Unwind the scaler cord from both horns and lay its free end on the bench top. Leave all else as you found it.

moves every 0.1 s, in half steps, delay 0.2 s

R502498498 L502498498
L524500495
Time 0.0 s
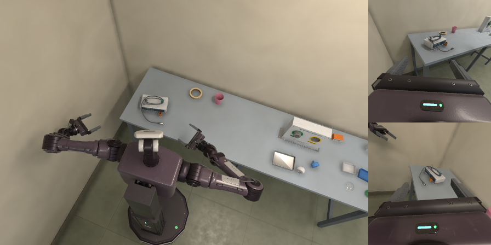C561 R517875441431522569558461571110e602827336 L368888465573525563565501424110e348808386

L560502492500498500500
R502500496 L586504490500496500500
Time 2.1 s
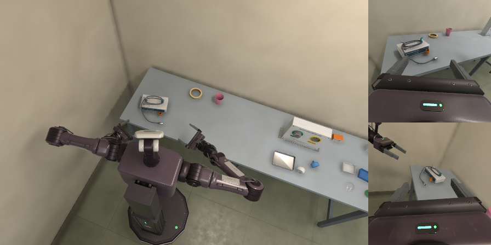C561 R516875442430522568558462572110e602826337 L433893459567526570572501430110e347812396

B494528548
B493534559
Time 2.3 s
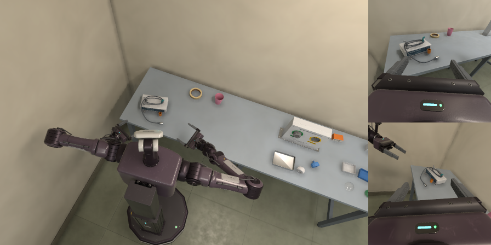C561 R510875444427522565555462574110e598826345 L426892457564526572575502434110e340812390

B492538566
B491540570
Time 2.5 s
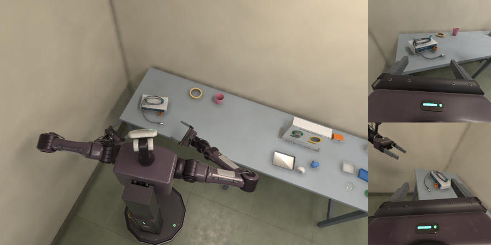C561 R495875447422522559549462578110e591827357 L410893454558526577580501440110e330812379

B491540570
B491539568
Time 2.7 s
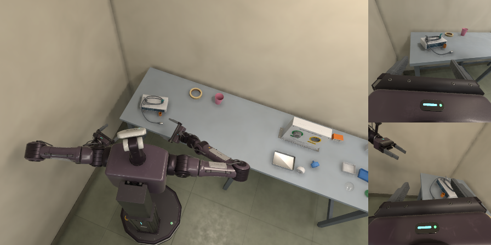C561 R475875450417522551540462583110e580826371 L390893448549526583586501449110e319812364

B492536563
B493532556
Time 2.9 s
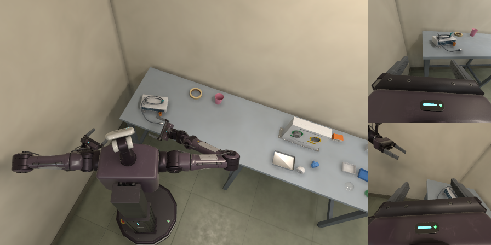C561 R455875451412522541531462587110e569826383 L371893439540526588591501458110e309812348

B495526545
B496518531
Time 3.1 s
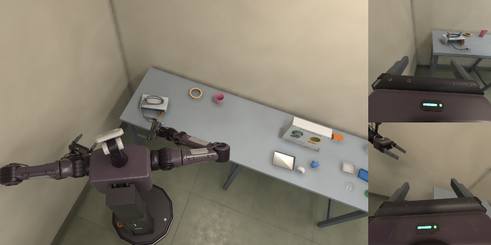C561 R437875449408522532522461590110e558826392 L355893430532525591594501467110e303812335

B498509517
hold
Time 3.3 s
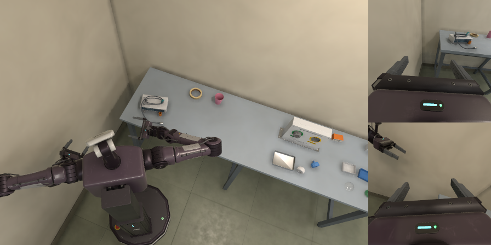C561 R426875447406522527517461591110e551826397 L344893423526525593596501473110e300812326

hold
hold
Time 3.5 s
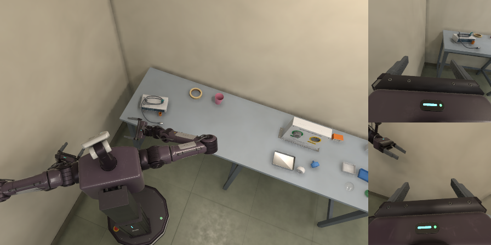C561 R423875447406522525515461591110e550826398 L342893420524525594597501475110e299812325

hold
hold
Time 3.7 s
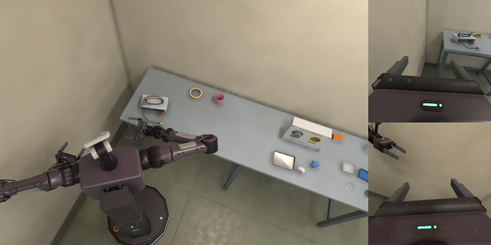C561 R424876447406522525515462591110e550826398 L343893421524526594597501475110e299812325

hold
hold
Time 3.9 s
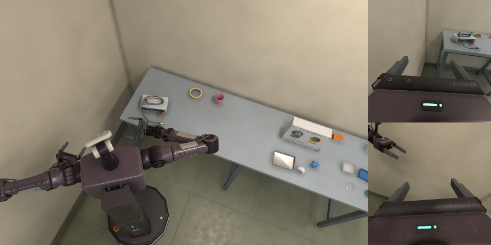C561 R424875447406522525515462591110e550826398 L343893421524526594597501475110e299812325

hold
hold
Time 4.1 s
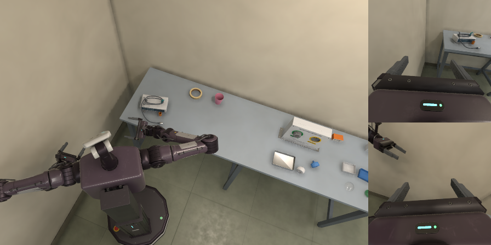C561 R423875447406522525515461591110e550826398 L342893421524525594597501475110e299812325

R501496498 L501496498
R501484498e500488500 L501484498e500486500
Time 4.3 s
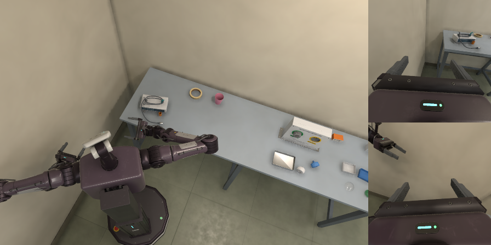C561 R424875447406522525515462591110e550826398 L342893421524526594597501475110e299812325

R501468498e500470500 L501468498e500470500
R502456497e500458500 L501456498e501458498
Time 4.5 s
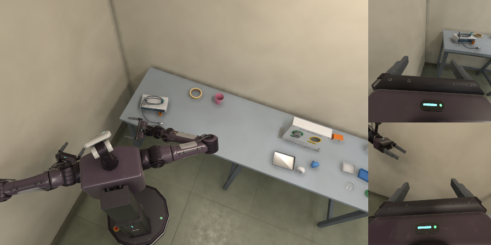C561 R424875447406522525515462591110e550825398 L342892421524526594597501475110e299811325

R502452497e500454500 L502450497e503454495
R501452498e500456500 L502454497e502456497
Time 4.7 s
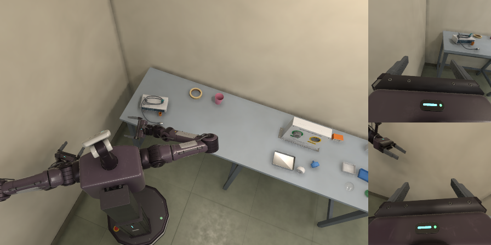C561 R423870447406522525515462591110e550820398 L342888421524525594597501475110e300806324

R501460498e500464500 L501460498e499462502
R501460498e500464500 L501462498e499462502
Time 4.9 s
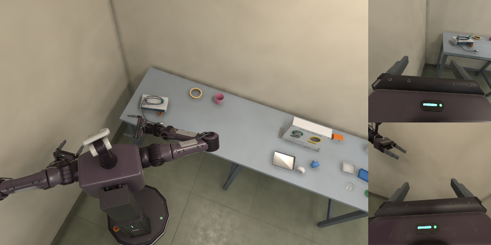C561 R424865447406522525515461591110e550815398 L343882421524525594597501475110e300801324

R501460498e500464500 L501462498e500464500
R501464498e500466500 L501462498e499464502
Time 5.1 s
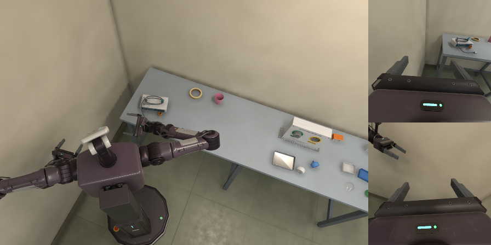C561 R424860447406522525515461591110e550810398 L343878421524525594597501475110e300796324

R501468498e500472500 L499468497e497468505
R502480497e500482500 L499482497e496482507
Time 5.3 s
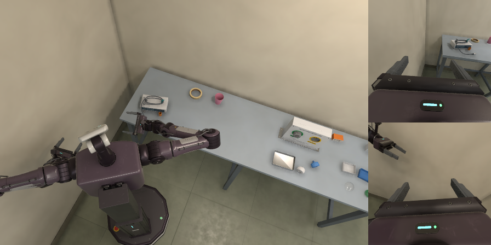C561 R424856447406522525515462591110e550806398 L343874421524526594597501475110e300792324

hold
hold
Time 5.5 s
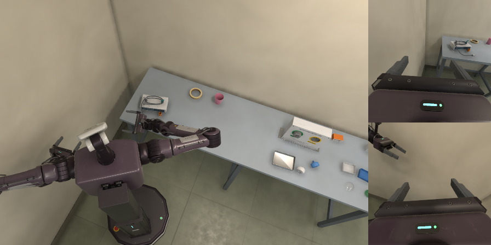C561 R424853447406522525515462591110e550804398 L342871421524526594597501475110e299790325

hold
hold
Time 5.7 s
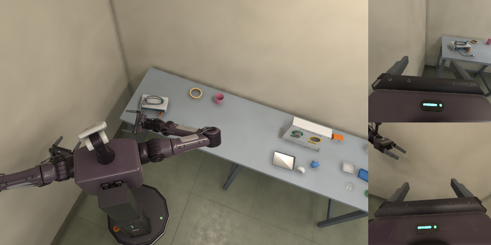C561 R424853447406522525515462591110e550804398 L342871421524526594597501475110e299790325

R514516508498502499460
R525534520495504497460
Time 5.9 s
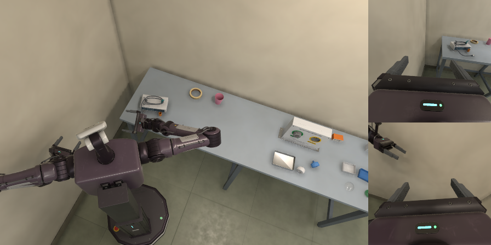C561 R424853447406522525515462591110e550804398 L342870421524526594597501475110e299790325

R536548529493506493460
R546558535491506492500 L503498499
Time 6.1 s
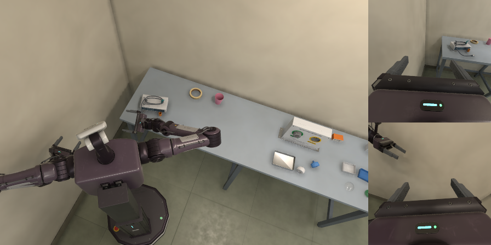C561 R425856449406523526516463591110e550804398 L342870421524525594597501475110e299790325

R555568541487508490460
R561574542486510489460
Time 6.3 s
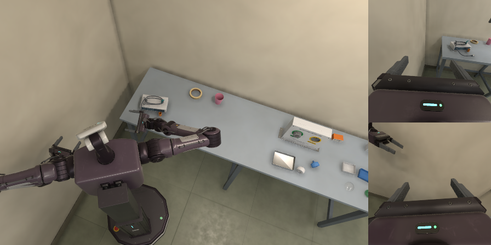C561 R430861452407527527517465592096e550805398 L342870421524526594597501475110e299790325

R564574544484512488472
R567572544484512488500
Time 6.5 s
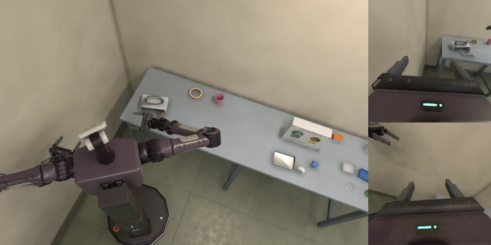C561 R436869457409532528519469593067e550806398 L342870421524526594597501475110e299790325

R570570543482512487500
R571570541481512486500
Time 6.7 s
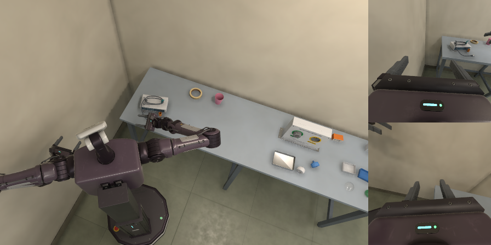C561 R443878463412537530522474594046e550808398 L343870421524526594597501475110e299790325

R574568541482514484500
R579566539482514484500
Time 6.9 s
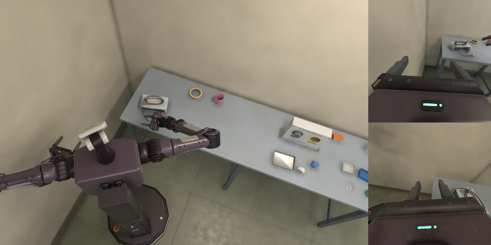C561 R451886467416544531525480595046e550810398 L343870421524526594597501475110e299790325

R580562537480514483500
R580558535480516483500
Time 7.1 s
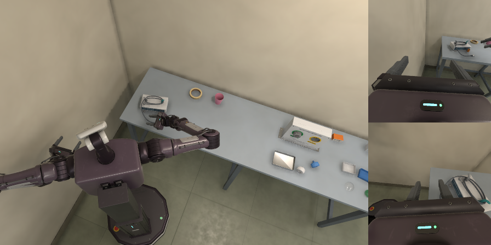C561 R460894472420551532529486595046e550812398 L343870421524526594597501475110e299790325

R574552529480514483500
R564544523483512485500
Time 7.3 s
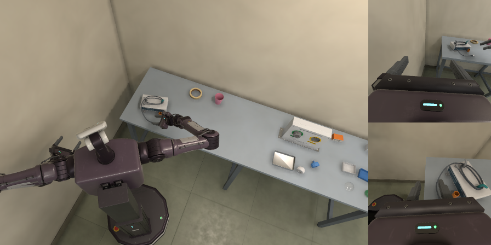C561 R469901477425558532533491594046e549815399 L343870421524526594597501475110e299790325

R551532517486510489500
R539522510489508491500
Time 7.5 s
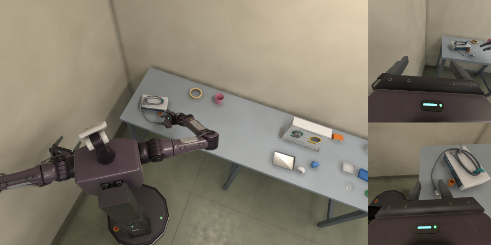C561 R477906480431565531538496593046e548817400 L343870421524526594597501475110e299790325

R520510505494504494500
R506502499
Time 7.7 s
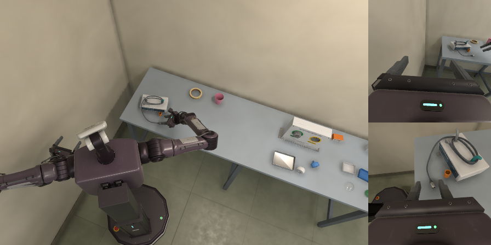C561 R482910482434569530541499591046e548819400 L343870421524526594597501475110e299790325

hold
hold
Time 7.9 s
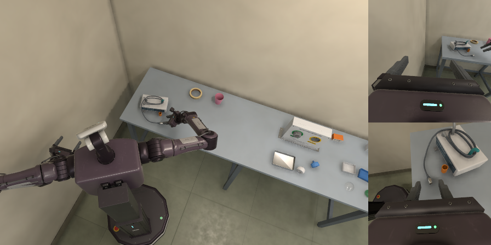C561 R483911482435571529542500591046e548819400 L343870421524526594597501475110e299790325

hold
hold
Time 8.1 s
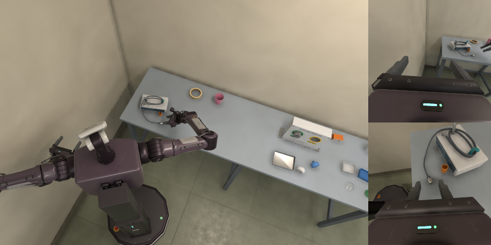C561 R484911482436571529542500591046e548819400 L343870421524526594597501475110e299790325

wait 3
R487514502
R477530507500502500500
R470542510
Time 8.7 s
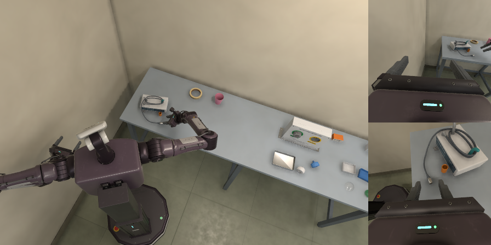C561 R483911482436571530542500591046e547821401 L343870421524526594597501475110e299790325

R469548512501502498500
R473552509
